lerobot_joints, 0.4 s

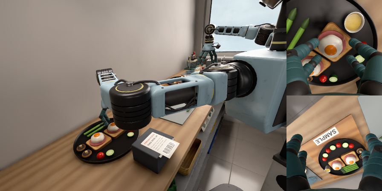R joints 117 31 -105 65 -69 99 122, 563 -215 219, 0 0 -100, 0 100 0, 112, tips 19 -66 131, 19 66 131, -19 66 131, -19 -66 131. L joints 82 98 -82 99 -89 90 -108, 366 540 64, 0 0 -100, -31 -95 0, 52, tips 19 34 131, 19 -35 131, -19 -34 131, -19 33 131. Torso joints 647. Base. Camera -210 573 418, 87 -30 -39, -35 -93 -8
{"right_j1.pos": 117.0, "right_j2.pos": 31.0, "right_j3.pos": -105.2, "right_j4.pos": 64.8, "right_j5.pos": -69.0, "right_j6.pos": 99.2, "right_j7.pos": 122.4, "right_grip.pos": 100, "right_thumb_x.pos": 18.6, "right_thumb_y.pos": -65.9, "right_thumb_z.pos": 131.2, "right_index_x.pos": 18.6, "right_index_y.pos": 65.7, "right_index_z.pos": 131.2, "right_middle_x.pos": -18.6, "right_middle_y.pos": 65.7, "right_middle_z.pos": 131.2, "right_ring_x.pos": -18.6, "right_ring_y.pos": -65.7, "right_ring_z.pos": 131.2, "left_j1.pos": 82.4, "left_j2.pos": 98.5, "left_j3.pos": -81.6, "left_j4.pos": 98.6, "left_j5.pos": -88.8, "left_j6.pos": 90.3, "left_j7.pos": -107.6, "left_grip.pos": 47, "left_thumb_x.pos": 18.9, "left_thumb_y.pos": 33.6, "left_thumb_z.pos": 131.3, "left_index_x.pos": 18.6, "left_index_y.pos": -34.6, "left_index_z.pos": 131.0, "left_middle_x.pos": -18.6, "left_middle_y.pos": -34.0, "left_middle_z.pos": 131.0, "left_ring_x.pos": -18.6, "left_ring_y.pos": 33.5, "left_ring_z.pos": 131.1, "t1.pos": 647.3, "forward.pos": 0.0, "left.pos": 0.0, "turn_left.pos": 0.0}

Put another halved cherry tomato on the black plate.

{"right_j1.pos": 117.0, "right_j2.pos": 31.0, "right_j3.pos": -105.2, "right_j4.pos": 64.7, "right_j5.pos": -69.0, "right_j6.pos": 99.2, "right_j7.pos": 122.4, "right_grip.pos": 100, "right_thumb_x.pos": 18.6, "right_thumb_y.pos": -65.8, "right_thumb_z.pos": 131.2, "right_index_x.pos": 18.6, "right_index_y.pos": 65.7, "right_index_z.pos": 131.2, "right_middle_x.pos": -18.6, "right_middle_y.pos": 65.7, "right_middle_z.pos": 131.2, "right_ring_x.pos": -18.6, "right_ring_y.pos": -65.7, "right_ring_z.pos": 131.2, "left_j1.pos": 82.7, "left_j2.pos": 88.2, "left_j3.pos": -77.4, "left_j4.pos": 104.2, "left_j5.pos": -89.0, "left_j6.pos": 94.9, "left_j7.pos": -91.8, "left_grip.pos": 47, "left_thumb_x.pos": 18.9, "left_thumb_y.pos": 33.8, "left_thumb_z.pos": 131.3, "left_index_x.pos": 18.6, "left_index_y.pos": -34.4, "left_index_z.pos": 131.1, "left_middle_x.pos": -18.6, "left_middle_y.pos": -34.4, "left_middle_z.pos": 131.1, "left_ring_x.pos": -18.6, "left_ring_y.pos": 33.8, "left_ring_z.pos": 131.2, "t1.pos": 647.3, "forward.pos": 0.0, "left.pos": -0.1, "turn_left.pos": 0.0}
